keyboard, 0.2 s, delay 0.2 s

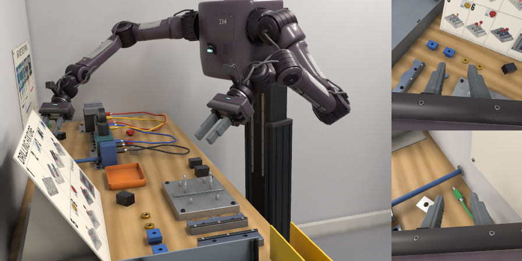R -524 398 1502, -15 59 -79, -98 0 19, 40. L 13 300 1042, -66 58 -49, -60 0 80, 34. Base. Camera 1358, -1 26 96, 100 4 0

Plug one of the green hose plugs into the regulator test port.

R> a3 f11 s6 L> a1 s1
